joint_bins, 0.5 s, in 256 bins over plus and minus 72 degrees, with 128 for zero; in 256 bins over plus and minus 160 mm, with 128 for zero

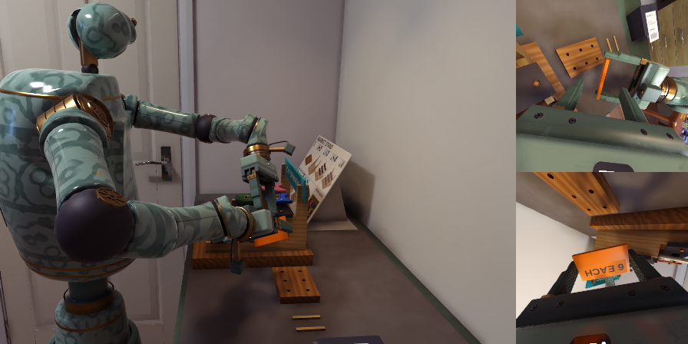R joints 38 75 -63 128 31 -18 -163, 442 -204 140, 66 61 -44, -75 52 -40, 88. L joints 81 4 -80 85 102 -73 -123, 443 -162 190, 2 -59 -80, -66 -62 44, 65. Torso joints 395. Base. Camera 202 -1038 504, 24 94 -24, 97 -24 2

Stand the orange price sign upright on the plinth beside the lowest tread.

128 128 128 128 128 128 128 180 122 120 126 116 123 132 122 61 128 128 128 128
